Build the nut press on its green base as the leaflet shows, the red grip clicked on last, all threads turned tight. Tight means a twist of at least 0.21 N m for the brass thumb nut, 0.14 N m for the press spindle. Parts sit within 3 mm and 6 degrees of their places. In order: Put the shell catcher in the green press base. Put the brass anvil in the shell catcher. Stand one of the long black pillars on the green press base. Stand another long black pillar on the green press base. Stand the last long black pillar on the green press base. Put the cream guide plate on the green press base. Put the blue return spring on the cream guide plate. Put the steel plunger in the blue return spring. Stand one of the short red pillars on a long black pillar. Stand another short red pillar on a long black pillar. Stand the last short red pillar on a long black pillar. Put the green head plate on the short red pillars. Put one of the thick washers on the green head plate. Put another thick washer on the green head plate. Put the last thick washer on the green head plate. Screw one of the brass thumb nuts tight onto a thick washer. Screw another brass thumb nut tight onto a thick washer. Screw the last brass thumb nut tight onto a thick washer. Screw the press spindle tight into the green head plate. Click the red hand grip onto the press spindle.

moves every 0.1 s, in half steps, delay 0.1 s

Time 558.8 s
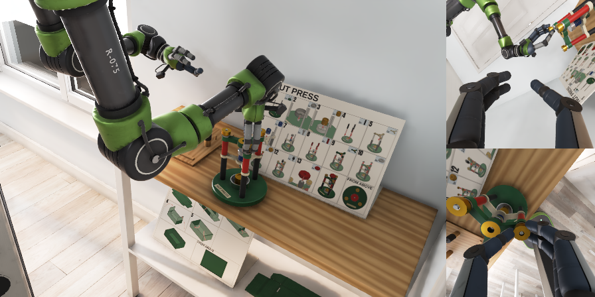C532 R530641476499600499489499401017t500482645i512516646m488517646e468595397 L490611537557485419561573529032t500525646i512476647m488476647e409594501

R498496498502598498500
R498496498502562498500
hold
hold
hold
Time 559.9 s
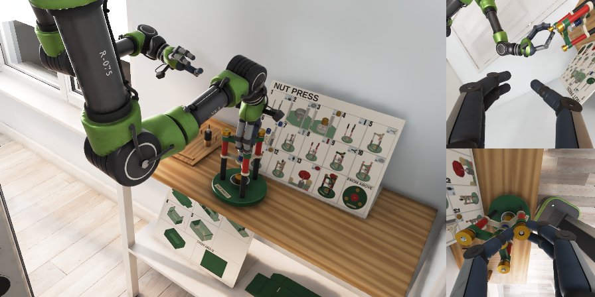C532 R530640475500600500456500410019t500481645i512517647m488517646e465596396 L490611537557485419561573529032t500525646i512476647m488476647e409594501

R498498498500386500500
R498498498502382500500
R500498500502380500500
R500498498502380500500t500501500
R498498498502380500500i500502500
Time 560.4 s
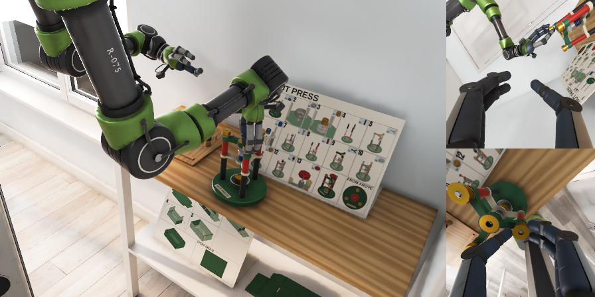C532 R530640475500600499532499405025t500478645i512520647m488520646e472594400 L490611537557485419561573529032t500525646i512476647m488476647e409594501

R498496498502382500500t500499500m500501500
R498496498500388502500t500499500
R498496498500420502500
R498498498500456502500
hold
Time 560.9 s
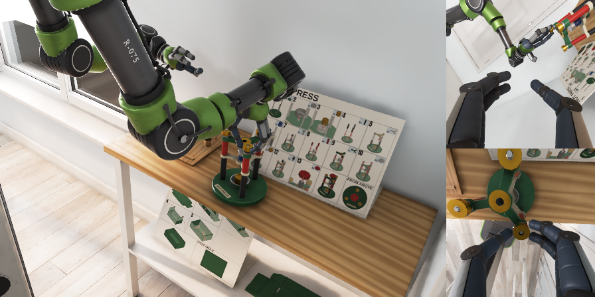C532 R530640475500600500590500457026t500478645i512522647m488521646e482589409 L490611537557485419561573529032t500525646i512476647m488476647e409594501

Rm500501500
R498498498t500499500
hold
Rt500504500i500494499m500496500
R500500498500502500500
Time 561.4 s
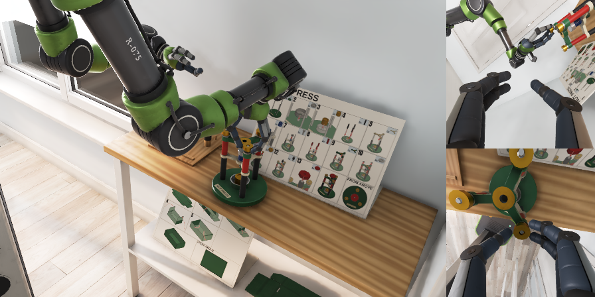C532 R529640475500600500593500463028t500477645i512522647m488522646e482589410 L490610537557485419561573529032t500525646i512476647m488476647e409594501

R500500498500506500500i500495500
R498498498500508500500t500504500i500501500m500501500
R498498498500530500500t500503499i500498499m500498499
R498498498500562498500t500509497i500493498m500493498
R500500498500594498500t500514494i500488496m500488496
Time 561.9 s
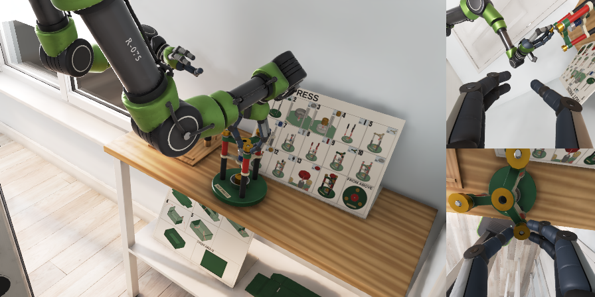C532 R529640475500600500591500458021t500481646i512519647m488520646e482589409 L490611537557485419561573529032t500525646i512476647m488476647e409594501

R500498498500610500500t500510496i500492497m500492498
R500498498502616500500i500492497
R500498498502618500500t500511496i500491497m500492498
R498498498502618498500t500513495i500490497m500490497
R498498498500618498500t500514494i500489496
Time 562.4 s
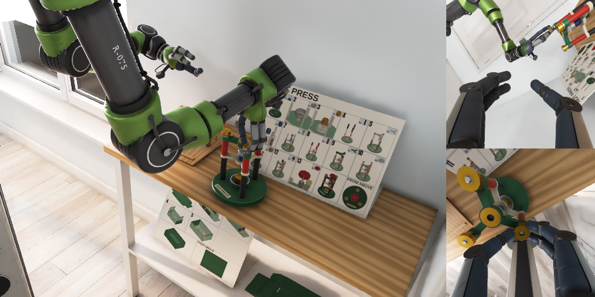C532 R530640476500600499539500408017t500483645i512517646m488517646e473593401 L490611537557485419561573529032t500525646i512476647m488476647e409594501

R499498496500618498500
R499498496502620498500
R498498498502600498500
R498498498502562498500
hold
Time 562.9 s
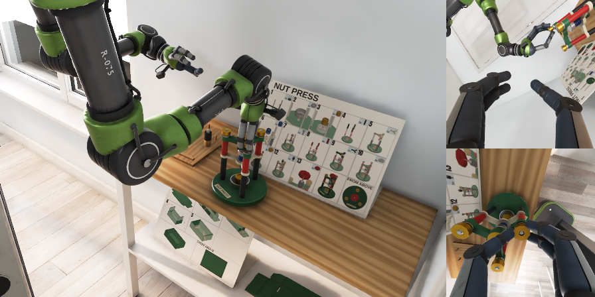C532 R530640476500600500454500411017t500483644i512516646m488517646e465596396 L490611537557485419561573529032t500525646i512476647m488476647e409594501

hold
hold
hold
R498498498500494500500t500510496i500492497m500493497
R498498498500484500500t500503499i500497499m500498499
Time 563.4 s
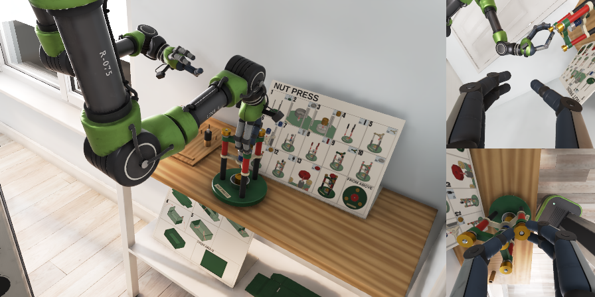C532 R530640476500600500448500415017t500483644i512516646m488517646e464596395 L490611537557485419561573529032t500525646i512476647m488476647e409594501

R496498497500454500500t500499500i500501500m500501500
R496498497500420500500t500498500i500502500m500502500
R496498497500396500500t500498500i500503500m500503500
R498498498500384500500i500502500
R498498498502382500500
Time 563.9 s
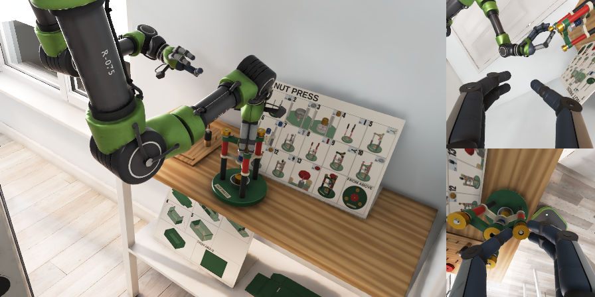C532 R530641475500600499499499400024t500479645i512519646m488520646e468595398 L490611537557485419561573529032t500525646i512476647m488476647e409594501

R500498500502380500500
R500498498502382500500
R498498498502382500500
R498498498502382500500i500501500m500501500
R498496498500388502500
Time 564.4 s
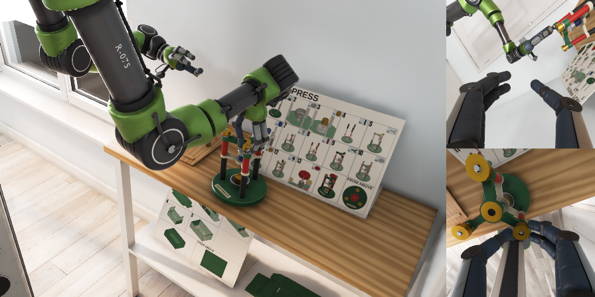C532 R530641475501600500568499427024t500479645i512520646m488520646e476592404 L490611537557485419561573529032t500525646i512476647m488476647e409594501

R498496498500418502500
Rt500499500i500501500
hold
R496498497500496500500
R498498498t500499501m500501501
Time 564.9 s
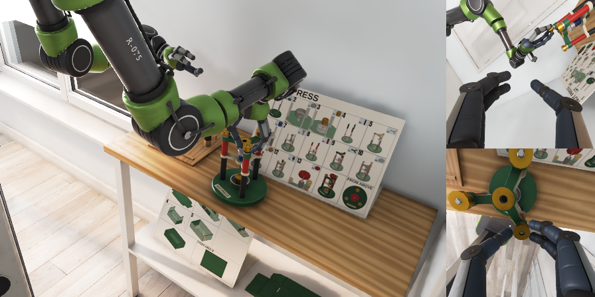C532 R529640475500600500593500463026t500478645i512521646m488521646e482589410 L490611537557485419561573529032t500525646i512476647m488476647e409594501

hold
Rt500504500i500496500m500496500
R500500498500504500500t500505500m500495500
R500500498500506500500t500505500i500496500m500495500
R498500498500510500500t500505500i500496500m500501500
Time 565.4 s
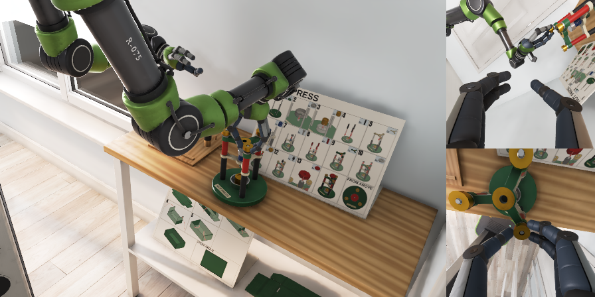C532 R530640475500600500593500462021t500481646i512519646m488519647e482589410 L490611537557485419561573529032t500525646i512476647m488476647e409594501

R498498498500528500500t500501500i500501500m500499500
R498500498500562500500t500506497i500496498m500494498
R500500498500592500500t500511495i500492497m500489496
R500500498500610500500i500491497
R500498498502618498500m500491497
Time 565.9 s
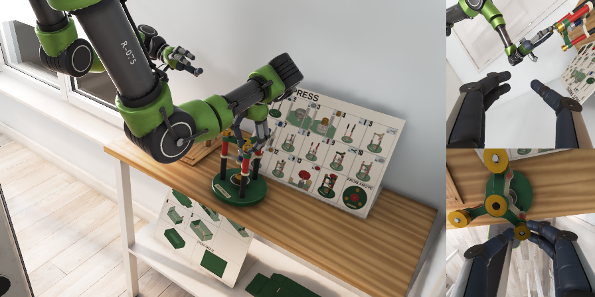C532 R530641476500600499573500432018t500483645i512517646m488518646e479591407 L490611537557485419561573529032t500525646i512476647m488476647e409594501

R501498496502618498500t500512495i500491497m500491497
R499498496502620498500t500513495i500490497m500490497
R501498496502618500500t500515494i500489496m500489496
R498498498500618500500
R499498496500618498500
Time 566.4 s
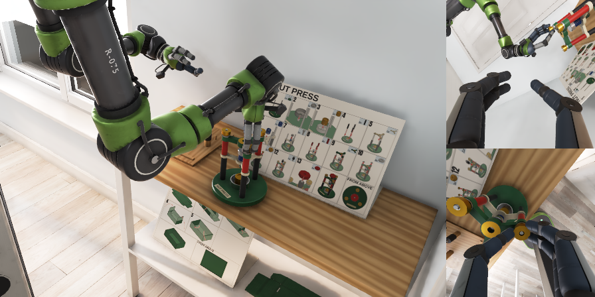C532 R530641476499600500498499400017t500483645i512516646m488517646e469595398 L490611537557485419561573529032t500525646i512476647m488476647e409594501

R498496498500598498500i500490497
R498496498502562498500
hold
R498496498500510498500
hold
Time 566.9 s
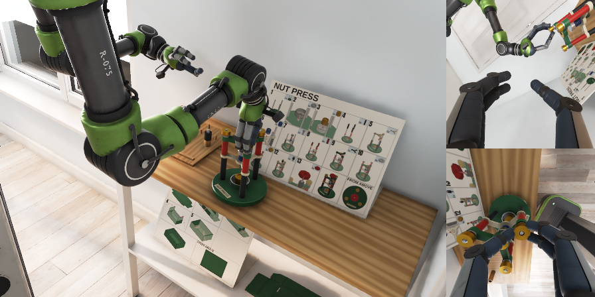C532 R530641476499600501448500414017t500483645i512517646m488517646e465596396 L490611537557485419561573529032t500525646i512476647m488476647e409594501

Rt500510496i500493498m500493498
hold
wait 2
R498498498500494500500t500505499i500496499m500496499
R496498497500482500500t500499500i500499500m500499500
R496498497500452500500t500498500i500501500m500501500
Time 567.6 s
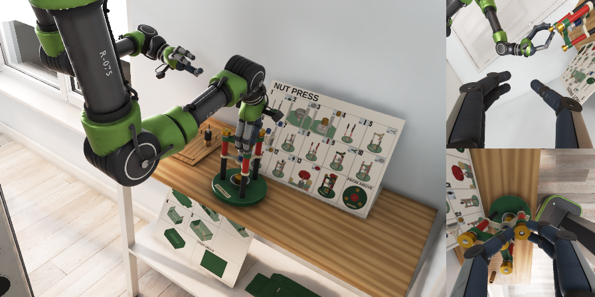C532 R530640476500600500449500414018t500482645i512517646m488517646e465596396 L490611537557485419561573529032t500525646i512476647m488476647e409594501

R496500497500420500500t500498500i500503500m500503500
R498500498500396500500t500498500i500503500
R498498498502384500500m500503500
R498498498502382500500t500500499
R498496498502380500500
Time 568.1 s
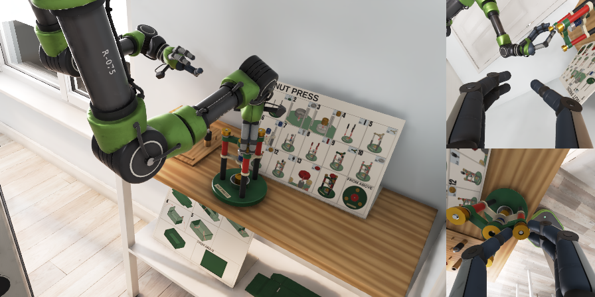C532 R530641475500600499499499400025t500478645i512520647m488520647e468595398 L490611537557485419561573529032t500525646i512476647m488476647e409594501

R498498498502382500500i500501500
R498498500500380500500t500499501
R500498500500382502500
R500498498500388502500
R498496498500420502500
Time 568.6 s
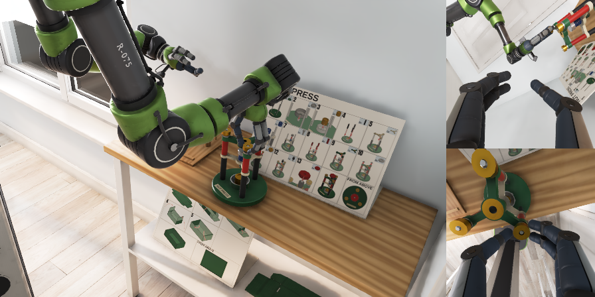C532 R529641475501600500574499433026t500478645i512521647m488521647e478591406 L490611537557485419561573529032t500525646i512476647m488476647e409594501

R496498497502456502500m500501500
R496498497t500499500
R499498496500496500500
hold
R500498498
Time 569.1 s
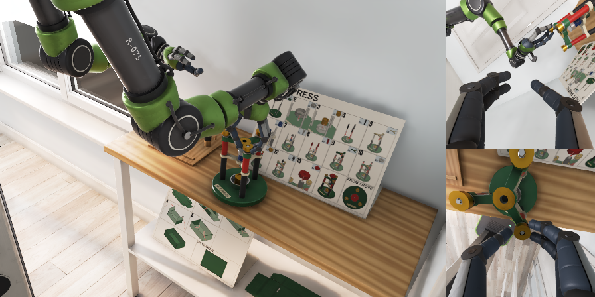C532 R529640475500600500593501463027t500477646i512521647m488522647e482589410 L490611537557485419561573529032t500525646i512476647m488476647e409594500

hold
hold
R498500498500502500500t500505500i500496500m500496500
R498498498500504500500t500506500i500495500m500495500
R498498498500508500500i500495500m500495500
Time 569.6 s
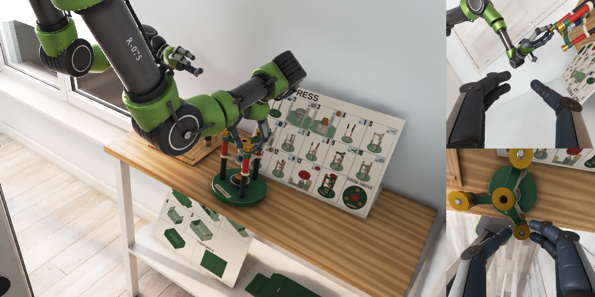C532 R530640475500600500593500463027t500478646i512521647m488522647e482589410 L490611537557485419561573529032t500525646i512476647m488476647e409594501

R498498498500516500500t500506500i500495500m500499500
R498500498500544500500t500504498i500497499m500497499
R498500498500578500500t500510496i500493497m500492497
R500500498500604500500t500514494i500489496m500488496
R501498496502614500500t500512495i500491496m500490496
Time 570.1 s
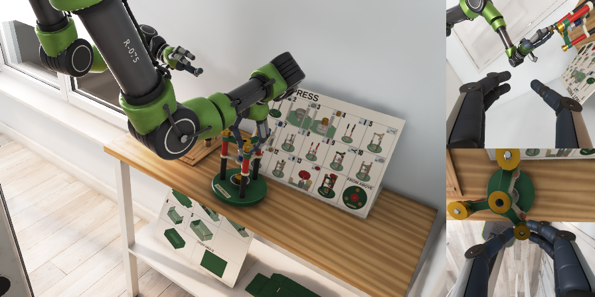C532 R529641476500600499583500444018t500482646i512517647m488519647e480590407 L490611537557485419561573529032t500525646i512476647m488476647e409594501

R501498496502618498500t500513495i500490497m500490497
R499498496502618498500t500514494i500489496m500489496
R498498498500618498500t500515493i500489496
R498498498500618500500
R499498496500618500500
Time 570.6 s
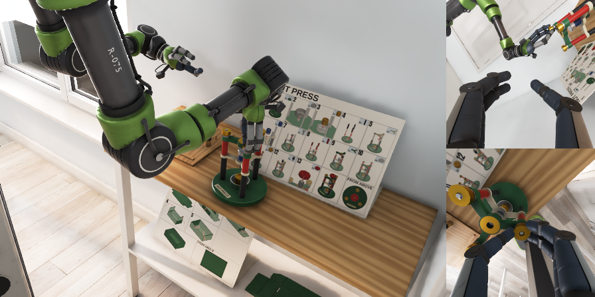C532 R530641476500600499506499400017t500483645i512516646m488517646e469595398 L490611537557485419561573529032t500525646i512476647m488476647e409594501

R499496496502614498500
R498496498503582496500
hold
R498496498500516498500
hold
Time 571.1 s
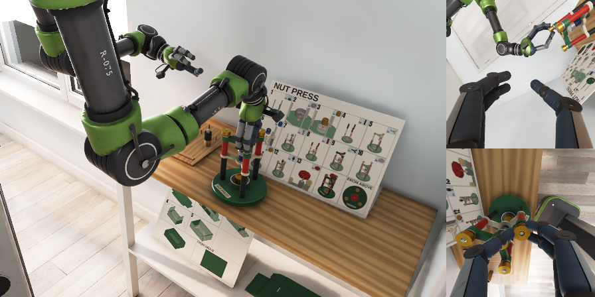C532 R530641476500600500449500414017t500483645i512516646m488517646e464596395 L490611537557485419561573529032t500525646i512476647m488476647e409594501

hold
hold
R498496498500494500500t500508497i500494498m500495498
R496496497500484500500t500499500i500499500m500499500
R496498497500452500500t500498500i500501500m500501500
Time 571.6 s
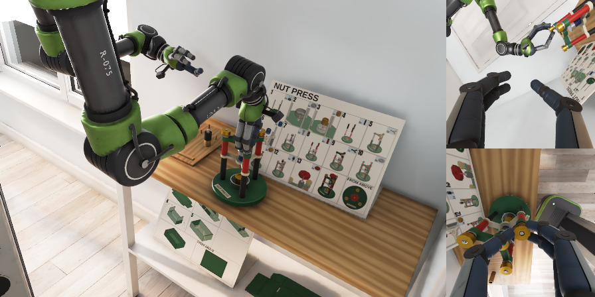C532 R530641476500600500448500414017t500483645i512516646m488517646e464596396 L490611537557485419561573529032t500525646i512476647m488476647e409594501

R496498497500420500500t500498500i500503500m500503500
R498498498500396500500t500498500
R498498498502384500500
R498498498502382500500
R498498500502380500500
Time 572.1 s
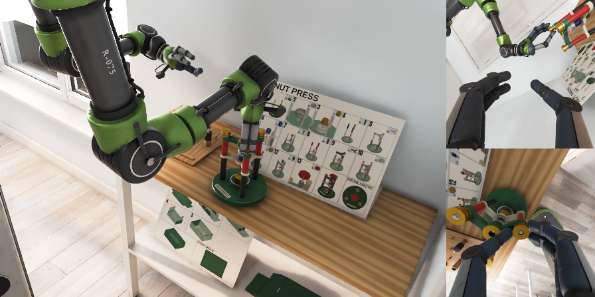C532 R530641475500600499498499400024t500478645i512519646m488520646e468595398 L490611537557485419561573529032t500525646i512476647m488476647e409594501

R498498498502382500500t500501500
R498498498502380500500t500500499i500501500
R498498498502382502500t500499500i500502500m500501500
R498498498500388502500t500499500
R498496498500420502500i500501500
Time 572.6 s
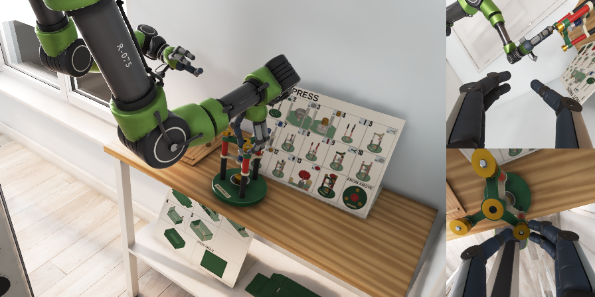C532 R529641475500600500579500439025t500478645i512521647m488521646e480590407 L490611537557485419561573529032t500525646i512476647m488476647e409594501

R498496498500456500500
hold
R498498498500496500500
hold
hold
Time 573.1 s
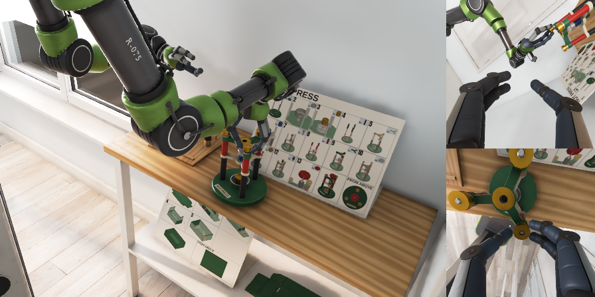C532 R529640475500600500593500463026t500478645i512522647m488521646e482589410 L490611537557485419561573529032t500525646i512476647m488476647e409594501

R500500498500502500500t500504500i500495500m500496500
R500500498500504500500
R498500498500508500500i500495500
R498498498500516500500t500499500i500495500m500501500
R498500498500544500500t500501500i500498500m500498500
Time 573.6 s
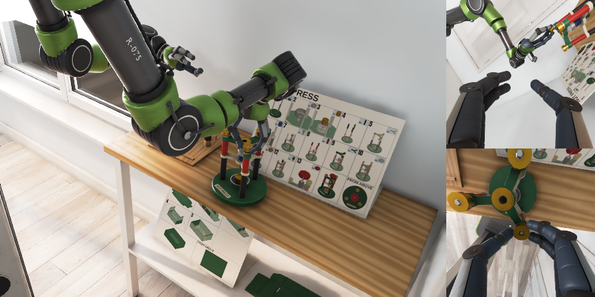C532 R530640475500600500592500461021t500481645i512518647m488519647e482589409 L490611537557485419561573529032t500525646i512476647m488476647e409594501

R498500498500578500500t500508498i500494498m500493498
R498500498500604500500t500511496i500492496m500491497
R498498498500616500500t500512496i500491496m500491497
R498498498500618500500t500512495i500490496m500490497
R499498496502618498500t500513494i500489496m500489496
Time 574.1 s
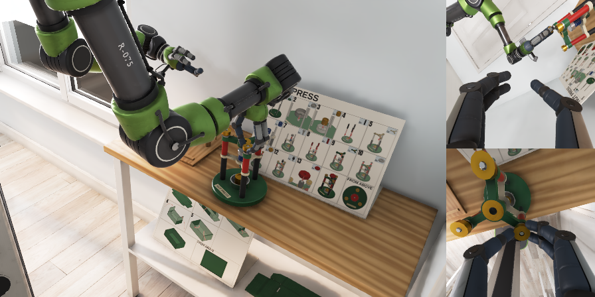C532 R530641476500600499561499421017t500482645i512516646m488518646e477592404 L490611537557485419561573529032t500525646i512476647m488476647e409594501

R499498496502620498500
R499496496502620498500t500513495
R498496498502620498500
R498496498502612498500
R498496498502582498500
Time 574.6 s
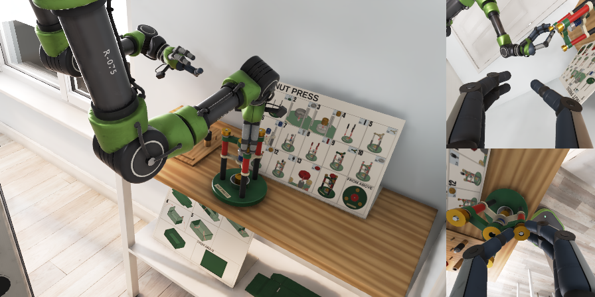C532 R530641475499600499481499402017t500482644i512515646m488517646e467595397 L490611537557485419561573529032t500525646i512476647m488476647e409594501

hold
hold
hold
hold
hold
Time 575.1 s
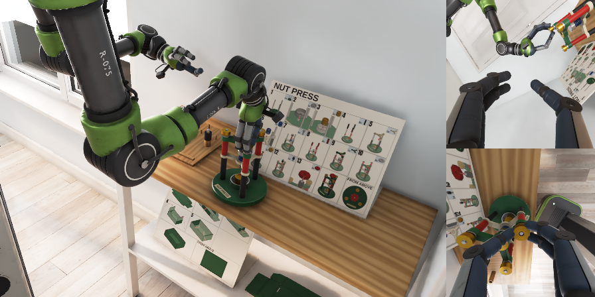C532 R530641475500600500448500415017t500482644i512515646m488517646e464596395 L490611537557485419561573529032t500525646i512476647m488476647e409594501

R498496500500494500500t500507497i500495498m500495498
R496498499500484500500t500499500i500499500m500499500
R496498497500452500500t500498500i500501500m500501500
R496498497500420500500t500497500i500502500m500503500
R498498500500396500500t500499500
R498498500500386500500m500502500
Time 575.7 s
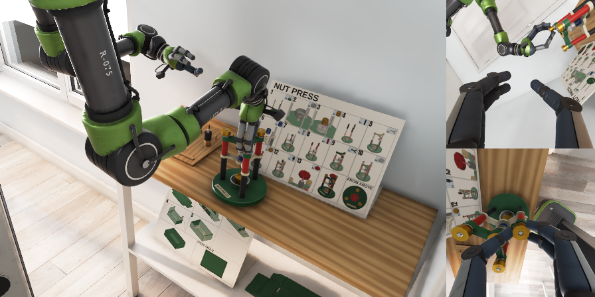C532 R530641475500600500467499405022t500479645i512517646m488518646e466596396 L490610537557485419561573529032t500525646i512476647m488476647e409594501

R498498500502382500500
R500498498502380500500
R500498498502380500500t500501500
R498498498502382500500
R498498498502382500500
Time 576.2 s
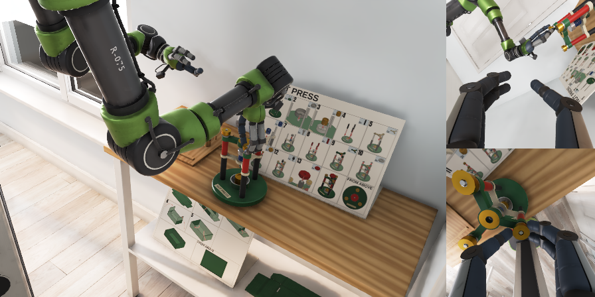C532 R530641475500600499548499412023t500479645i512519646m488520646e474593402 L490611537557485419561573529032t500525646i512476647m488476647e409594501

R498496498500388502500
R498496498500418502500
hold
hold
hold
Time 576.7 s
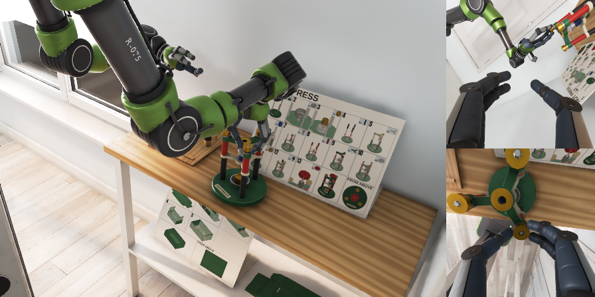C532 R530641475500600500592500462023t500479645i512519646m488520646e482589410 L490611537557485419561573529032t500525646i512476647m488476647e409594501

hold
hold
R498500498500502500500t500503501i500501500m500497501
R498500498500504500500
R498500498500508500500t500504500m500496500
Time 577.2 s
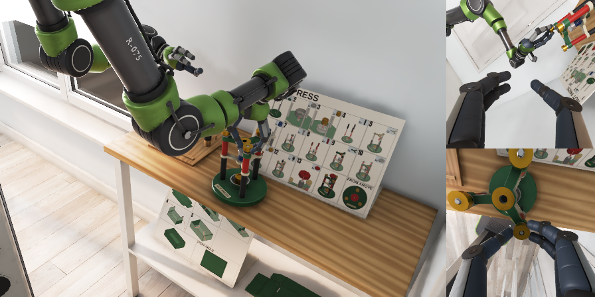C532 R529641475500600500593500463022t500480645i512519646m488520647e483589410 L490611537557485419561573529032t500525646i512476647m488476647e409594501

R498498498500516500500t500502499i500497500m500498499
R500498498500546500500t500508496i500493498m500493497
R500498498500578498500t500513494i500488496m500489495
R500498498500604498500t500512495i500491496m500490496
R500498498502614498500t500509497i500494498m500493498
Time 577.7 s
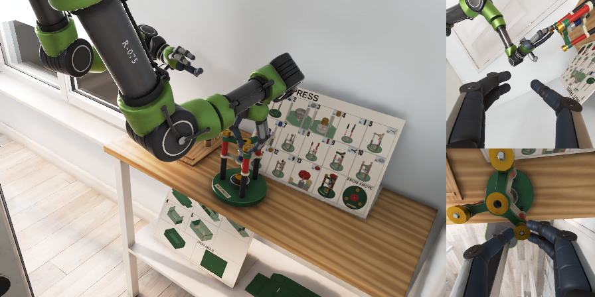C532 R530641475500600499573499432017t500483644i512517646m488517646e478591406 L490611537557485419561573529032t500525646i512476647m488476647e409594501

R500498498502618500500i500493498
R500498498502618500500t500511496i500492498m500492498
R500498498502618500500t500512495i500490497m500491497
R500498498500618498500t500513495m500490497
R501498496500618498500t500514494i500489496m500489496
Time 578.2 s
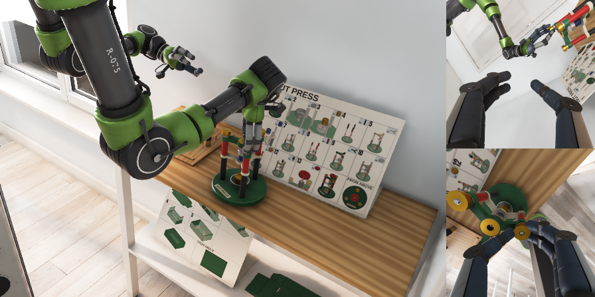C532 R530641476499600499498499400017t500483644i512517646m488517646e469595398 L490611537557485419561573529032t500525646i512476647m488476647e409594501

R501498496500612498500
R501496496502582498500
R498496498
hold
Rt500512496i500491497m500492497
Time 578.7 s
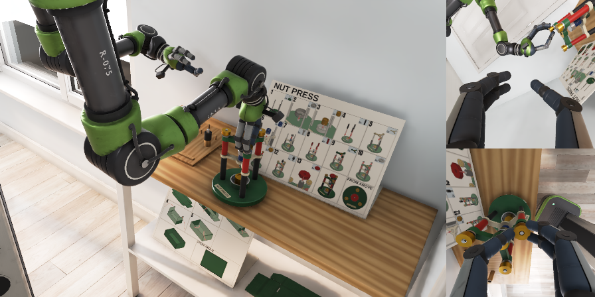C532 R530641476499600500448500414017t500483644i512517646m488517646e465596396 L490611537557485419561573529032t500525646i512476647m488476647e409594501

Rt500509497i500493498m500494498
hold
Rm500493498
Rt500507497i500495498m500495498
R498498498500494500500t500502499i500498499m500498499
R498498498500484500500t500499500i500501500m500501500
R499498496500452500500t500498500i500502500m500502500
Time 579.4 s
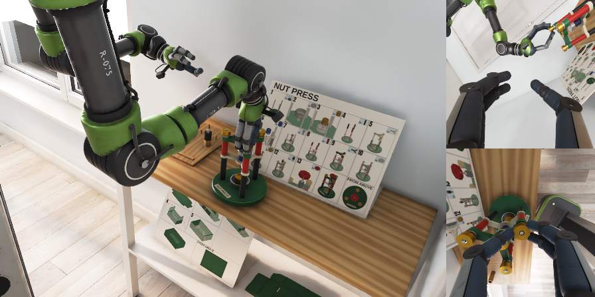C532 R530641476500600500450500413019t500481645i512518646m488518646e465596396 L490611537557485419561573529032t500525646i512476647m488476647e409594501

R499498496500420500500t500498500i500502500m500503500
R498498498500396500500m500502500
R498498500502386500500
R496500499502382500500
R498498500502380500500
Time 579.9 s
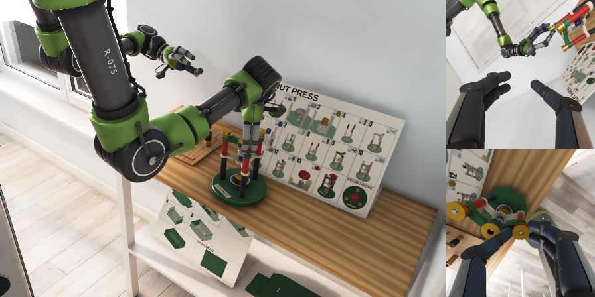C532 R530641475500600499507499400024t500479645i512520646m488520646e468595398 L490611537557485419561573529032t500525646i512476647m488476647e409594501

R498498498502380500500
R498498498502380500500i500501500
R498498498502382500500
R498498498500388500500
R498496498500420502500
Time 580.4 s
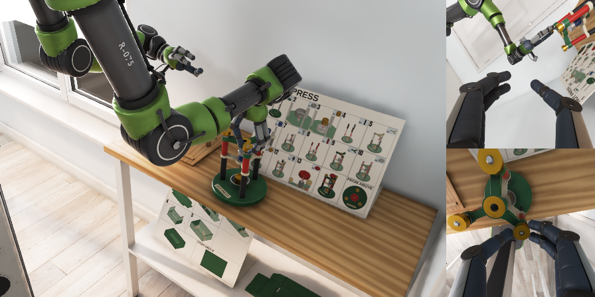C532 R529641475501600500580500439024t500479645i512521646m488520646e478591405 L490611537557485419561573529032t500525646i512476647m488476647e409594501

R498496498500456502500t500499500m500501500
hold
hold
Ri500501500
Rm500501500
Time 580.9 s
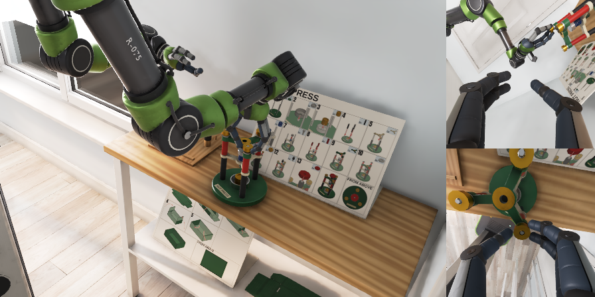C532 R529641475500600500593500463026t500478645i512521646m488521646e482589410 L490611537557485419561573529032t500525646i512476647m488476647e409594501

Rt500503501i500495500m500496500
R500500498500502500500i500495500
R500500498500506500500t500503500
R498500498500510500500t500505500i500500501m500501500
R498500498500530500500t500506498i500496499m500497499
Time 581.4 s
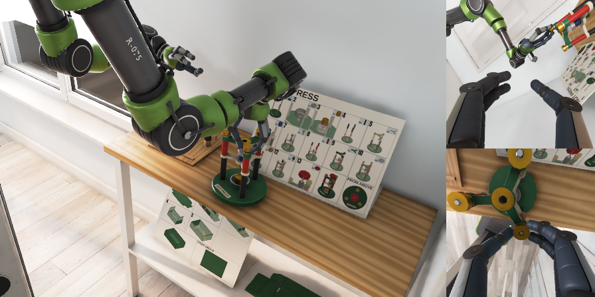C532 R530641475500600500592500462021t500480646i512518647m488519646e483589410 L490611537557485419561573529032t500525646i512476647m488476647e409594501

R498500498500562500500t500511496i500492497m500492497
R500500498500592498500t500515493i500487494m500486495
R500498498500610498500t500509496i500492497m500491497
R500498498500616500500t500509496i500492497
R500496498502618500500t500511496i500491497m500491497
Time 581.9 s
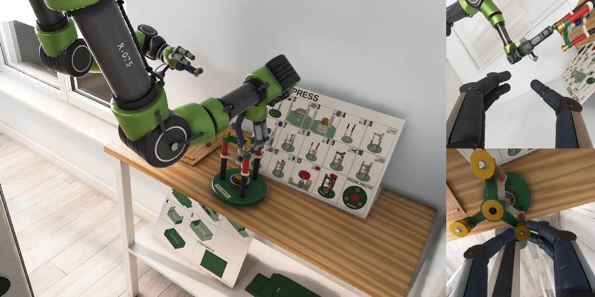C532 R530641476500600499561499421017t500482645i512517646m488518646e477592405 L490611537557485419561573529032t500525646i512476647m488476647e409594501

R500498498502618500500t500513495i500490497m500490497
R499498496502620498500t500514495m500489497
R499496496500618498500
R499496496500618498500i500490496
R498496498502598498500
